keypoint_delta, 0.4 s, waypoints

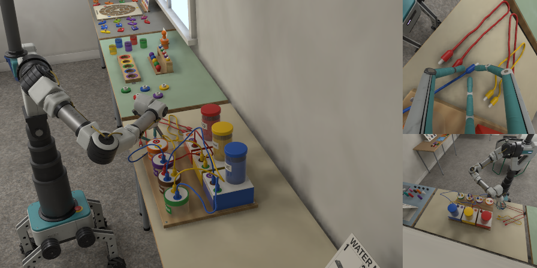R -265 1200 1847, 3 90 44, 90 -22 39, 28, tips 0 -21 199, 18 10 199, -18 10 199. Base. Camera 1224, -2 54 84, 100 3 0

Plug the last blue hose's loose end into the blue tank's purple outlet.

R500509504496502499504500503t500500500i500500500m500500500 B500500500
